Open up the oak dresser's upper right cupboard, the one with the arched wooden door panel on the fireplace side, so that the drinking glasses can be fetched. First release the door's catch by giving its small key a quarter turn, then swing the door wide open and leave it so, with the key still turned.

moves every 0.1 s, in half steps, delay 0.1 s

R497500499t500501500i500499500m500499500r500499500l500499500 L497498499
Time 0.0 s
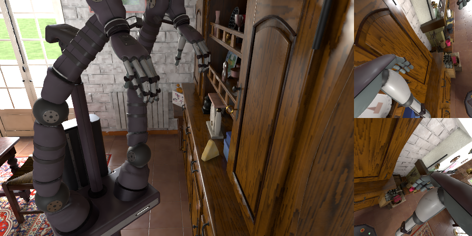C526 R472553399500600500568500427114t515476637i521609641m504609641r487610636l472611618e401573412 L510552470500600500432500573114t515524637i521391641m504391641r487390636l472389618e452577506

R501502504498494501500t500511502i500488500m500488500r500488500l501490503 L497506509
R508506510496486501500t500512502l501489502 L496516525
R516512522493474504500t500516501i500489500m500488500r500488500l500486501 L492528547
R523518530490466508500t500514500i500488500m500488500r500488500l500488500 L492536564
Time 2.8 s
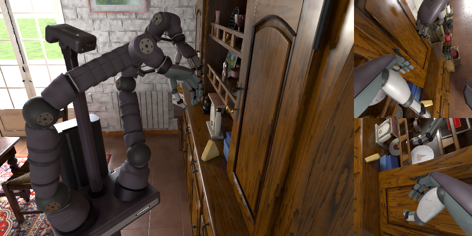C526 R510580441540585467568497573036t515517639i521567640m504568640r488568636l473571621e396572406 L507572504500600500432500573114t515524637i521391641m504391641r487390636l472389618e435588524

R532526534490460482500
R532526534489460480500
R534526533489460479500
R534528533490462476500
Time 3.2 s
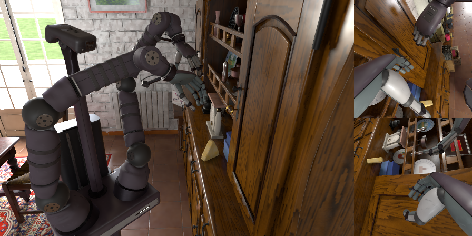C526 R517584447557578473548496588036t515517639i521567640m504568640r488568636l473571621e397573405 L507572504500600500432500573114t515524637i521391641m504391641r487390636l472389618e435588524

R535528530490462476500
R535528530491464473500
R537528530490466472500
R537528530492468469500
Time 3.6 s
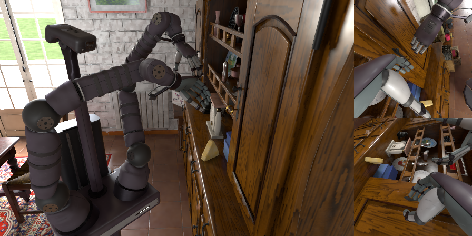C526 R525589454573566483526496597036t515517639i521567640m504568640r488568636l473571621e398573402 L507572504500600500432500573114t515524637i521391641m504391641r487390636l472389618e435588524

R537528530493468466500
R537528528493470466500
R535526524495474466500
R532522521496478470500
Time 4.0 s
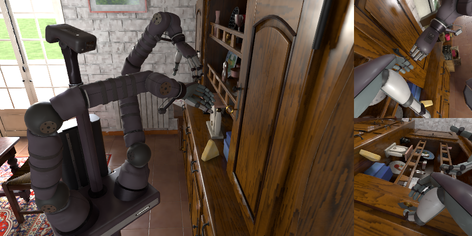C526 R533593460587550495507498600036t515517639i521567640m504568640r488568636l473571621e402574399 L507572504500600500432500573114t515524637i521391641m504391641r487390636l472389618e435588524

R527516516497484473500
R519514513497488480500
R511508507499492485500
hold
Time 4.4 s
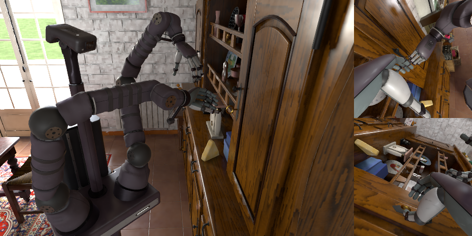C526 R538596464593536503497500600036t515517639i521567640m504568640r488568636l473571621e406576395 L507572504500600500432500573114t515524637i521391641m504391641r487390636l472389618e435588524

R500500500
hold
hold
hold
hold
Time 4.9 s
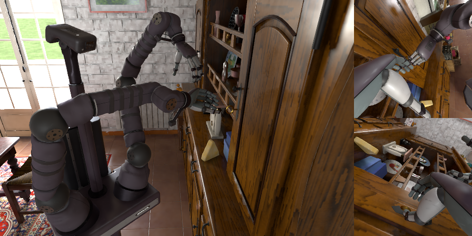C526 R538596464594534504496500600036t515517639i521567640m504568640r488568636l473571621e407576394 L507572504500600500432500573114t515524637i521391641m504391641r487390636l472389618e435588524

R497498497
R496496495 L496498495
hold
R497498497
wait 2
R515502499t500505500i500495500m500495500r500495500l500495500
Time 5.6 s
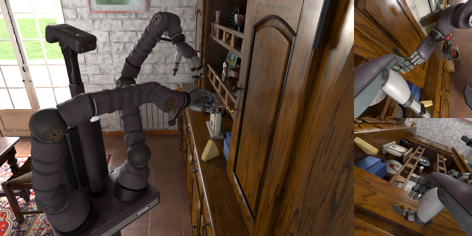C526 R538596464594534504496500600036t515517639i521567640m504568640r488568636l473571621e407576394 L507572503500600500432500573114t515524637i521391641m504391641r487390636l472389618e435588524

R534504499
R549506503498500501500i500495500m500495500r500495500l500495500
R554506503t500504500i500495500m500495500r500495500l500495500 L499498498
R547504503i500495500m500495500r500495500l500495500
